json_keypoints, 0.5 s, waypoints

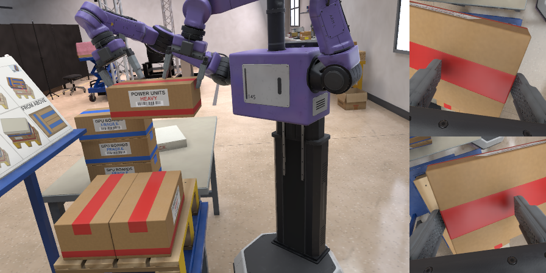R 553 -222 430, -22 28 -94, -55 76 35, 94. L 448 -77 426, 21 -27 -94, -55 76 -35, 94. Base. Camera 1074 671 565, -65 -69 -32, -71 70 -9
{"right": {"points": [578.8, -255.7, 542.5, 584.2, -265.5, 410.1, 521.6, -179.1, 450.2]}, "left": {"points": [422.6, -43.6, 539.1, 416.1, -33.3, 406.8, 479.1, -119.8, 446.2]}, "base": [0.0, 0.0, 0.000]}

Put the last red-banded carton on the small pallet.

{"right": {"points": [574.4, -248.8, 545.2, 577.9, -253.0, 412.4, 514.6, -169.4, 457.0]}, "left": {"points": [423.2, -47.0, 543.9, 420.2, -42.4, 411.2, 483.1, -126.4, 455.8]}, "base": [20.8, 0.4, 0.038]}
